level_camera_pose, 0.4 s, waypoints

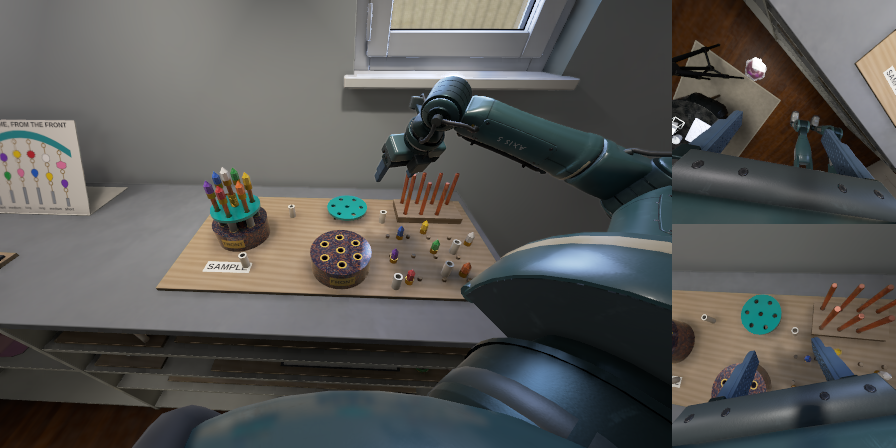R 142 271 506, -15 85 51, 96 1 27, 74. L -542 193 95, 0 100 0, 85 0 52, 110. Base. Head -32 40. Camera 489, 0 65 76, 100 0 0
R536568376485585551596501527074 L364548274500600500585500552110 B500500500 E500500

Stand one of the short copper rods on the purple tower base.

R563574406482585550594500535031
